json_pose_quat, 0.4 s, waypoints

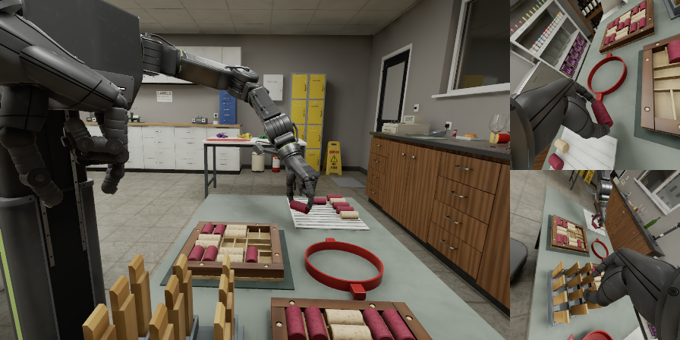R 452 -300 242, 0 0 -100, 34 94 0, 15, tips 12 20 104, 13 60 105, 5 36 62, -9 34 55, -18 32 50. L 550 180 88, 0 0 -100, -87 49 0, 28, tips 13 -12 104, 12 -68 105, 5 -37 54, -8 -34 49, -18 -34 44. Base. Camera 652 -443 301, -33 92 -21, 94 34 2
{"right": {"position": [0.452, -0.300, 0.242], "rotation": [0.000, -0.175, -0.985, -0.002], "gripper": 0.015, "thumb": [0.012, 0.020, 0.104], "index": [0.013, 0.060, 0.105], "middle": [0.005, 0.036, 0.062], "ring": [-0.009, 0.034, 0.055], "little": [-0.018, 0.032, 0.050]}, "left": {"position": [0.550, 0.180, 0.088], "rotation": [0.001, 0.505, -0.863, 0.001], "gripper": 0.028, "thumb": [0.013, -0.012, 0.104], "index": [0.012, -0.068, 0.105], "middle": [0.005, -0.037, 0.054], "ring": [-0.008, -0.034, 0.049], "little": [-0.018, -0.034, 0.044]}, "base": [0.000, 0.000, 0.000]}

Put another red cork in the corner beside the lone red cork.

{"right": {"position": [0.452, -0.300, 0.243], "thumb": [0.013, 0.020, 0.104], "little": [-0.017, 0.033, 0.049]}, "left": {"position": [0.529, 0.069, 0.088], "rotation": [0.003, 0.289, -0.957, 0.002], "gripper": 0.013, "thumb": [0.014, -0.028, 0.103], "index": [0.014, -0.052, 0.103], "middle": [0.005, -0.038, 0.053], "ring": [-0.008, -0.035, 0.048], "little": [-0.018, -0.034, 0.043]}}
